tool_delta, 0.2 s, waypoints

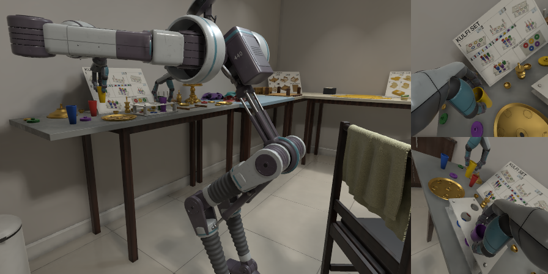R -247 142 1520, -4 100 -1, -100 -4 4, 44, tips 21 25 153, 34 91 155, 9 90 155. L -544 76 1357, -1 100 0, 69 1 -73, 31, tips 21 -33 153, 34 -85 154, 9 -84 154. Base. Camera 1047, 0 24 97, 100 0 0

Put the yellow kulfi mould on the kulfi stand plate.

R499501481500500500509t500497500i500503499m501504500 L554517499499500505485t502474493i498513497m500512496 B500500500
